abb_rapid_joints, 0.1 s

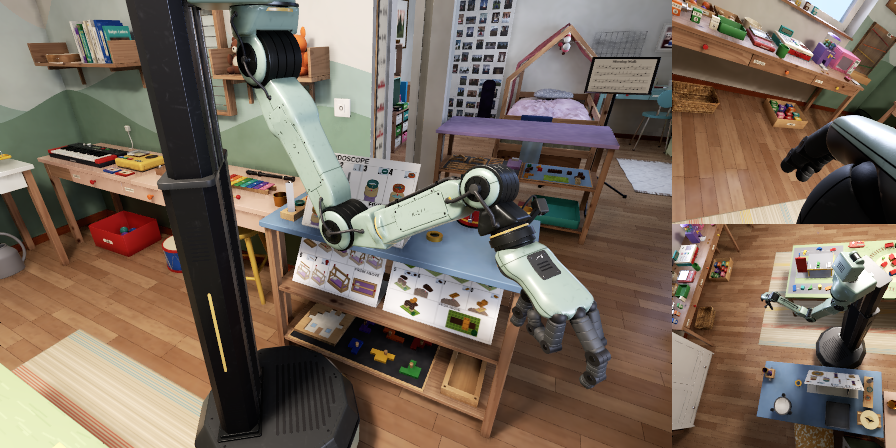R joints 51 28 97 -13 -85 26, 493 -537 235, 12 -6 -99, 20 -98 9, 115, tips 20 -11 148, 30 122 150, 8 124 150, -13 48 80. Torso joints 650. Base. Camera 109 -903 665, 12 88 -46, 99 -15 -2
MoveAbsJ [50.8,28.1,97.5,-13.4,-85.0,25.6], vmax, fine, tool0;
g_MoveTo 115.2;
Set_thumb [19.6,-11.4,147.9];
Set_index [30.4,121.5,150.1];
Set_middle [8.1,124.4,149.8];
Set_ring [-13.2,48.5,80.0];
Set_torso [649.8];
Set_base [0.0,0.0,0.0];

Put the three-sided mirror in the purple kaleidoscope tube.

MoveAbsJ [51.9,24.5,103.3,-7.0,-85.5,22.9], vmax, fine, tool0;
g_MoveTo 98.5;
Set_thumb [19.6,-2.4,148.8];
Set_index [30.4,110.5,150.1];
Set_middle [8.1,114.4,149.8];
Set_ring [-13.0,47.8,80.4];
Set_base [0.3,0.0,0.0];
